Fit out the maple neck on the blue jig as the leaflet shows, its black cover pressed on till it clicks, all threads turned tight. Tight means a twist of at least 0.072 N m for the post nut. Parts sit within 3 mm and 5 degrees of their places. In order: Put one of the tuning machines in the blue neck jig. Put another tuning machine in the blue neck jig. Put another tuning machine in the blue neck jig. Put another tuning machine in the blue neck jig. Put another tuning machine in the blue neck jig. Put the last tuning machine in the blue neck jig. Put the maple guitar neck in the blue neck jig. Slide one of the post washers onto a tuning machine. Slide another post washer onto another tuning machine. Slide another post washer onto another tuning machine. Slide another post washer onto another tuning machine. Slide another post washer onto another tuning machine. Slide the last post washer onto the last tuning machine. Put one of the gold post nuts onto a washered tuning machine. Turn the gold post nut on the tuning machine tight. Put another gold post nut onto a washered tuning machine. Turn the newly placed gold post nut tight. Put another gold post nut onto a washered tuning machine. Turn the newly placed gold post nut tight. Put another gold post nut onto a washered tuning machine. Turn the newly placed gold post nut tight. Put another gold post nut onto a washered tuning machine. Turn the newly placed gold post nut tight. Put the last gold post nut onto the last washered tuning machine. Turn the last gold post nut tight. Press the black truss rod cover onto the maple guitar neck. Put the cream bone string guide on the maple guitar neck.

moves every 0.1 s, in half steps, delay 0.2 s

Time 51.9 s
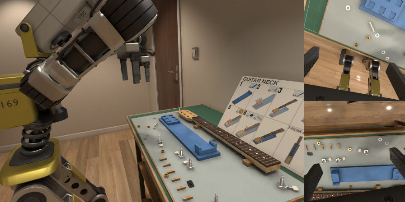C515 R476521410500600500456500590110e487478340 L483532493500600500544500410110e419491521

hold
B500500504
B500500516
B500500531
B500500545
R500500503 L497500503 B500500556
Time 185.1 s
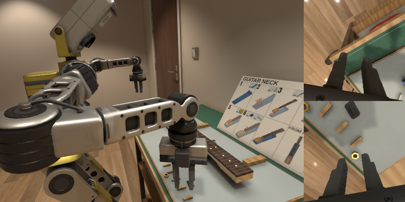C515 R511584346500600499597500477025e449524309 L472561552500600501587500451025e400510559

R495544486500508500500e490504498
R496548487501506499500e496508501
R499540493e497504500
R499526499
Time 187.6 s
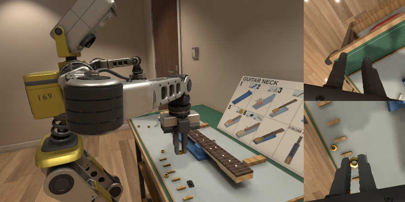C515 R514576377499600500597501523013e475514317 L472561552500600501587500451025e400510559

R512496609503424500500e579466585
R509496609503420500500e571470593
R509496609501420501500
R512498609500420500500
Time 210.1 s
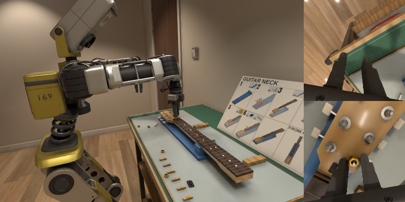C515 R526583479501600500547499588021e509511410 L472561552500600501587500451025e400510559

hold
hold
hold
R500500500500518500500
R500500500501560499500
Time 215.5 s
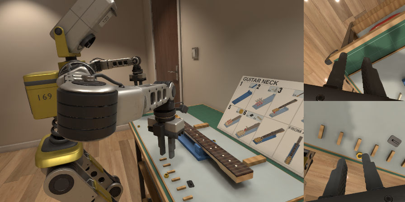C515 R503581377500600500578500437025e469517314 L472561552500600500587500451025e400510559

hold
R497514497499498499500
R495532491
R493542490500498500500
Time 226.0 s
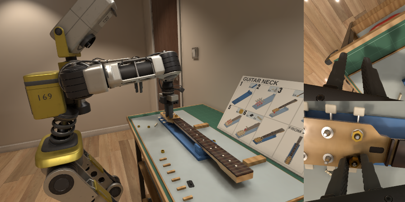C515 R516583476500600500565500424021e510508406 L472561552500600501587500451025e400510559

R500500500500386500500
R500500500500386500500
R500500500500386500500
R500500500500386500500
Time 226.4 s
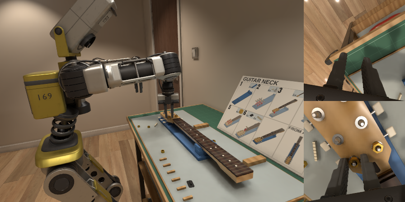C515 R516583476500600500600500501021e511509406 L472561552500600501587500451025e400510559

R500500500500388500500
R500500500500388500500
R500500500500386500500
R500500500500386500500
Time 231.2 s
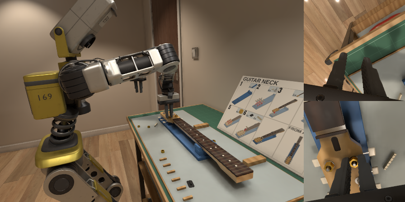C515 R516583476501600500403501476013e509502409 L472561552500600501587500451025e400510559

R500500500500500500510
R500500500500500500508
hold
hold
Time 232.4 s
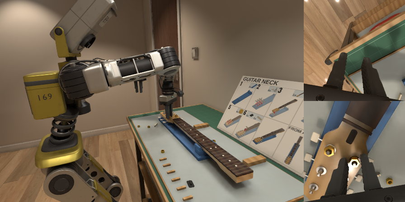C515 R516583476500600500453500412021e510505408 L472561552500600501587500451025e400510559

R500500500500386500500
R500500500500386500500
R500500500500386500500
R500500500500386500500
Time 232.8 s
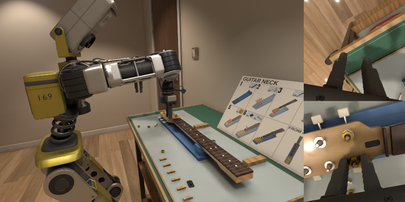C515 R516583476500600500538500407021e510508407 L472561552500600500587500451025e400510559

R500500500500388500500e500498497
R500500500500388500500
R500498500500386500500
R500500500500386500500
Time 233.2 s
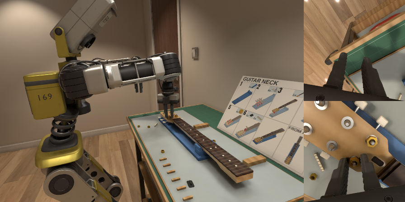C515 R516583476501600500595500469021e510509406 L472561552500600501587500451025e400510559

R500500500500386500500
R500498500499386501500
R500500500499388501500
R500500500500388500500
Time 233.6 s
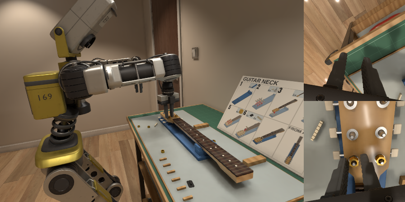C515 R516583476501600501585499553021e511511406 L472561552500600501587500451025e400510559

R500500500500386500500
R500500500500386500500
R500500500500386500500
R500500500500386500500
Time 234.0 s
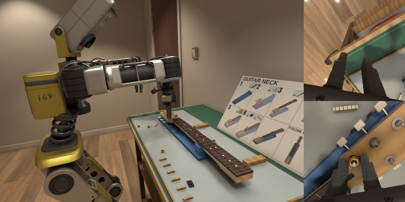C515 R516583476501600500514500599021e511512405 L472561552500600501587500451025e400510559

R500500500500406500500
R500500500500450500500
hold
hold
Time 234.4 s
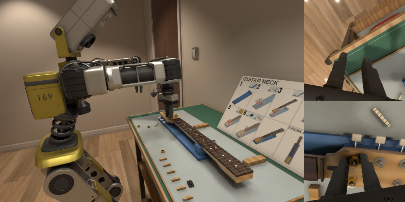C515 R516583476500600501437500578021e511514405 L472561552500600501587500451025e400510559

R500500500500500500479
hold
hold
hold
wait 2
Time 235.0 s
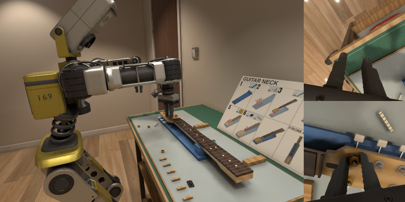C515 R516583476500600501432500573021e511514405 L472561552500600501587500451025e400510559

R500500500500504500500
R500500500500540500500e498488504
R500500500500584500500
R500500500500608500500
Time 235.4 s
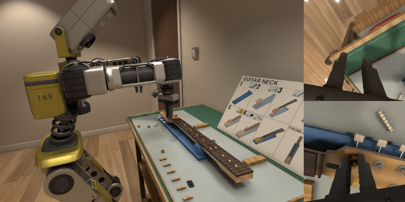C515 R516583476500600501433500574013e511514405 L472561552500600501587500451025e400510559

R500500500500612500500
R500500500500614500500
R500500500500614500500
R500500500500614500500
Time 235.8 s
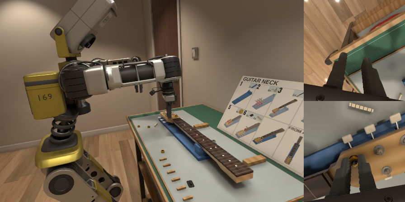C515 R516583476501600500501500600013e511512406 L472561552500600501587500451025e400510559

R500500500500614500500
R500500500501612499500
R500500500501612499500
R500500500500614500500e499490501
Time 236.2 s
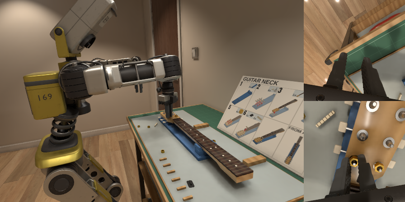C515 R516583476500600500578500563013e511511406 L472561552500600501587500451025e400510559

R501500501500614500500
R501500501500614500500
R501500501501614499500
R501500501501614499500
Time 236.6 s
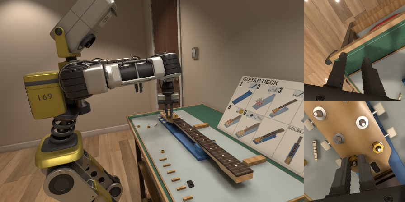C515 R516583476500600500598500481013e511509406 L472561552500600501587500451025e400510559

R501500501500614500500e497486506
R501500501500614500500
R500500500499612499500 L500500500
R501500499499612499500
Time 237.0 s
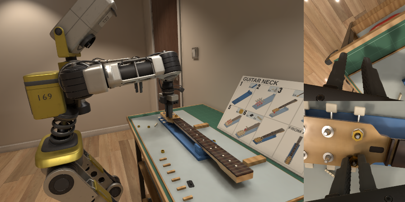C515 R516583476500600500548500412013e510508407 L472561552500600501587500451025e400510559

R501500499500614500500
R501500499500614500500
R500500500499614499500
R500500500499614499500
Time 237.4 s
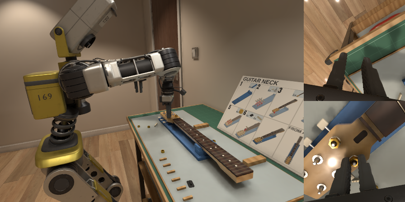C515 R516583476500600500464500407013e510505407 L472561552500600500587500451025e400510559

R500500500500610500500
R501500499500574500500
R500500500500528500500
hold
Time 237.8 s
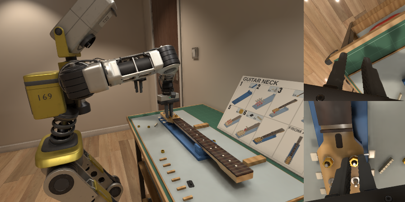C515 R516583476500600500406500467013e509503408 L472561552500600501587500451025e400510559

hold
R500500500500500500510
R500500500500500500508
hold
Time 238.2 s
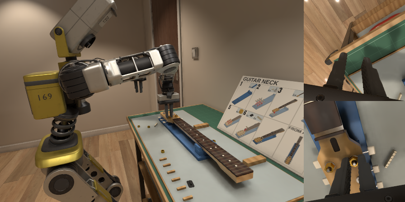C515 R516583476500600500402500479013e509503408 L472561552500600501587500451025e400510559

hold
R500500500500482500500
R500500500500440500500
R500500500500406500500e501504499
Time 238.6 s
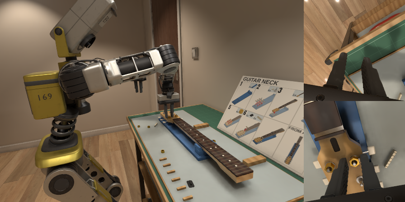C515 R516583476500600501403500477021e509503408 L472561552500600501587500451025e400510559

R500500500500394500500
R500500500500392500500
R501502499500390500500
R500500500500390500500
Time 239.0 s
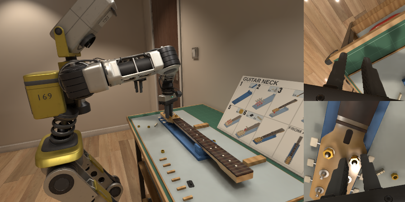C515 R516583476500600500441500419021e509504408 L472561552500600501587500451025e400510559

R500500500500392500500
R500500500500392500500
R500500500500392500500
R500500500500392500500
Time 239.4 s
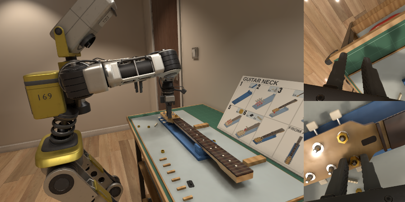C515 R516583476500600500521500402021e510507407 L472561552500600500587500451025e400510559

R500500500500390500500
R500500500500390500500
R500500500500392500500
R500500500500392500500
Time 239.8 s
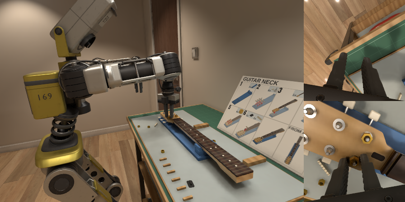C515 R516583476500600500587500450021e510509406 L472561552500600501587500451025e400510559

R500500500500390500500e500500500
R500502500500390500500
R500500500500392500500
R500500500500392500500
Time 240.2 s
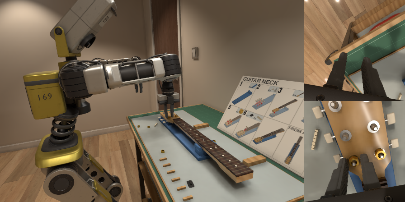C515 R516583476501600500595500531021e511510406 L472561552500600501587500451025e400510559

R500500500500392500500
R500500500500408500500
R500500500500450500500
hold
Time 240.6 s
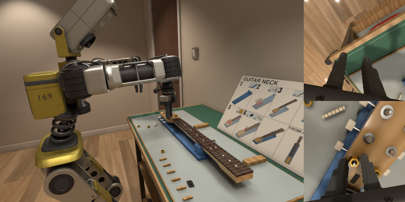C515 R516583476501600500543499590021e511512406 L472561552500600501587500451025e400510559

hold
R500500500499502501479
hold
R500500500500500500500
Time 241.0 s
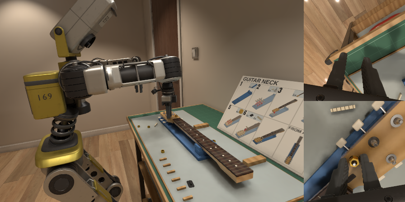C515 R516583476501600500530500595021e511512405 L472561552500600501587500451025e400510559

hold
R500500500500502500500
R500500500500538500500
R500500500500582500500
R500500500500604500500
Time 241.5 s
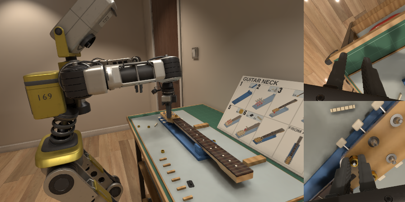C515 R516583476500600500535500594013e511512406 L472561552500600501587500451025e400510559

R500500500500608500500e499488501
R500500500501610499500
R500500500501610499500
R501500501500608500500
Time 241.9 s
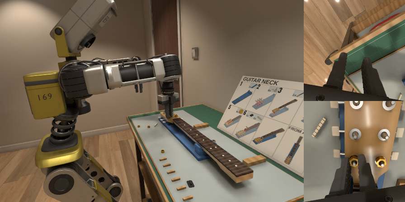C515 R516583476500600500591500542013e511511406 L472561552500600501587500451025e400510559

R501500501500608500500
R501500501500610500500
R501500501501610499500
R501500501500610497500
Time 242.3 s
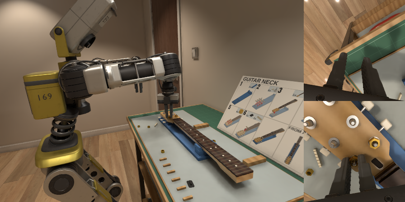C515 R516583476500600500592500460013e511510406 L472561552500600501587500451025e400510559

R501500501500610500500e497486506
R501500501500608500500
R501500501499608499500
R503500500500610500500
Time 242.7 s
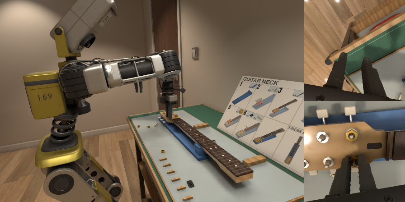C515 R516583476500600500531500405013e510508407 L472561552500600501587500451025e400510559

R503500500501610499500
R501500499499610499500
R500500500500608500500
R500500500500574500500
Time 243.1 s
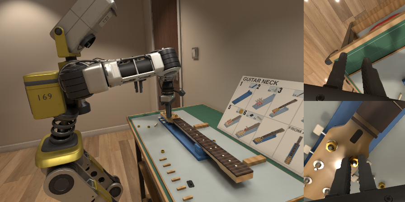C515 R516583476500600500451500413013e510506407 L472561552500600501587500451025e400510559

R500500500500530500500
hold
hold
R500500500500502500511
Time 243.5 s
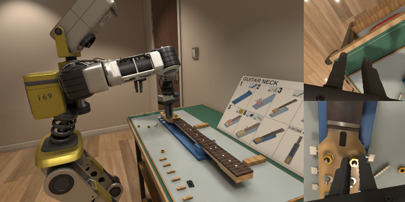C515 R516583476500600500419500441014e509504408 L472561552500600501587500451025e400510559

hold
hold
hold
R500494500
R499476496
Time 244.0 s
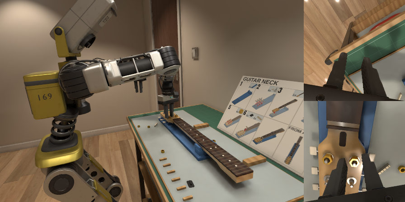C515 R516583476500600500419500442025e509504408 L472561552500600501587500451025e400510559

R496466479500492500500
R489472447500472500500
R484484422500448500500
R483492412500422500500e513480417
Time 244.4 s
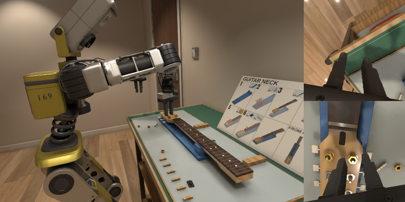C515 R515579474500600500420500440025e510501405 L472561552500600500587500451025e400510559

R482498413499406501500e508486418
R481500422499400501500
R484502427500400500500
R485502429500402500500
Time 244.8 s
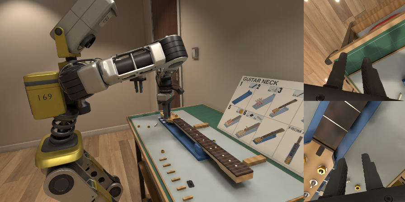C515 R511576455500600501463501407025e512497387 L472561552500600500587500451025e400510559

R485500432497402500500
R485500432497400500500e491500437
R485500429499400501500e487502430
R483502426499400501500e483506426
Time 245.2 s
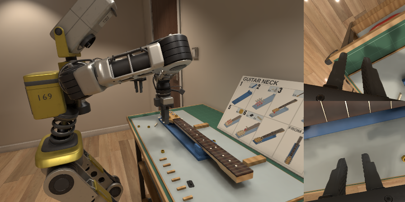C515 R507577440500600501538500407025e512498371 L472561552500600500587500451025e400510559

R484508425500404500500e477510426
R485520426500412500500e474516428
R486528436499426501500
R490532457499448501500
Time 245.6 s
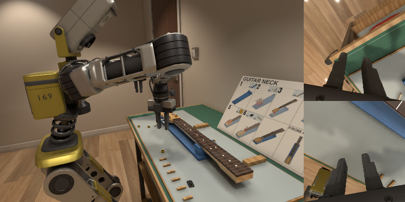C515 R503577423500600501591500459025e507500355 L472561552500600500587500451025e400510559

R494528479500470500500
R497516491500486500500
hold
hold
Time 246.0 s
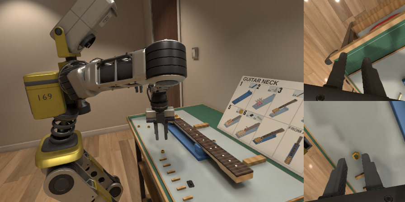C515 R501584413500600501600500500025e504504346 L472561552500600500587500451025e400510559

R500514494499500499500
R502530487497498500500
R502540487
R502542490500498500500
